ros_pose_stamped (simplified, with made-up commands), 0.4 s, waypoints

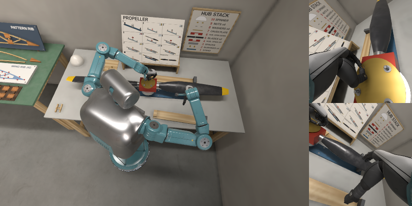R 451 -288 293, 0 0 -100, 97 26 0, 96, tips 15 -22 118, 21 115 118, 4 117 120. L 517 54 169, 1 0 -100, -93 37 -1, 2, tips 19 -35 106, 19 -59 109, 7 -45 63. Base. Camera -155 -367 1199, 42 23 -88, 55 -84 4
right_pose: {position: {x: 0.4511, y: -0.2884, z: 0.2932}, orientation: {x: -0.608, y: -0.794, z: -0.001, w: 0.000}}
right_gripper: {position: 0.0960}
right_thumb: {thumb_x: 0.0148, thumb_y: -0.0224, thumb_z: 0.1179}
right_index: {index_x: 0.0210, index_y: 0.1155, index_z: 0.1184}
right_middle: {middle_x: 0.0041, middle_y: 0.1167, middle_z: 0.1196}
left_pose: {position: {x: 0.5175, y: 0.0544, z: 0.1694}, orientation: {x: -0.560, y: 0.829, z: -0.002, w: 0.004}}
left_gripper: {position: 0.0018}
left_thumb: {thumb_x: 0.0193, thumb_y: -0.0353, thumb_z: 0.1057}
left_index: {index_x: 0.0187, index_y: -0.0591, index_z: 0.1086}
left_middle: {middle_x: 0.0068, middle_y: -0.0451, middle_z: 0.0627}
base: {forward: 0.0000, left: 0.0000, turn_left: 0.000}

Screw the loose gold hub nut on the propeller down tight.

right_pose: {position: {x: 0.4507, y: -0.2893, z: 0.2933}, orientation: {x: -0.608, y: -0.794, z: -0.001, w: 0.000}}
right_thumb: {thumb_x: 0.0149, thumb_y: -0.0226, thumb_z: 0.1178}
left_pose: {position: {x: 0.5182, y: 0.0515, z: 0.1684}, orientation: {x: -0.567, y: 0.824, z: -0.001, w: 0.000}}
left_gripper: {position: 0.0000}
left_thumb: {thumb_x: 0.0201, thumb_y: -0.0353, thumb_z: 0.1057}
left_index: {index_x: 0.0187, index_y: -0.0581, index_z: 0.1086}
left_middle: {middle_x: 0.0068, middle_y: -0.0452, middle_z: 0.0626}
base: {forward: -0.0002, left: 0.0000, turn_left: 0.000}
